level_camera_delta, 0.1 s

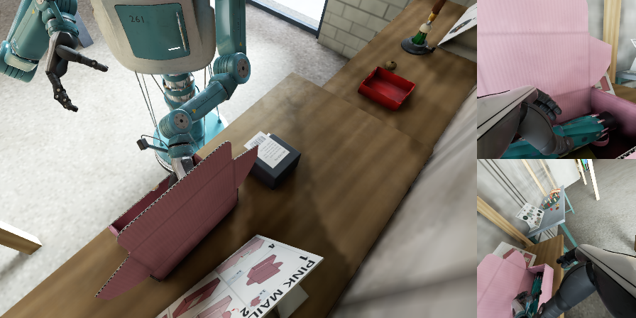R -357 441 477, 75 36 -55, -66 42 -62, 96, tips 15 -12 123, 21 106 124, 4 106 125. L -159 661 261, -29 76 -58, -72 23 66, 46, tips 15 -13 124, 22 -74 126, 4 -73 126. Base. Camera 1516, -1 85 53, 100 1 0

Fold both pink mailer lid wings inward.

R500500500 L500459514500500500513t500504500i500492500m500491500
